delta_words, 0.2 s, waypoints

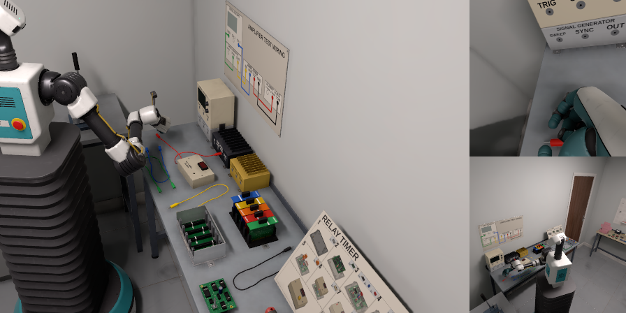R -341 1129 1835, -50 60 62, 86 38 34, 12, tips 17 28 107, 17 67 108, 7 43 74, -10 40 66, -21 39 59. Base. Camera 1207, 2 58 81, 100 -3 0

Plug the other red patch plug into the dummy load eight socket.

R down 17 near 6 tipnear 5 ccw 5 tipright 11 open 1t499500500i500500500m500500499r500500500l500501499 B500500500
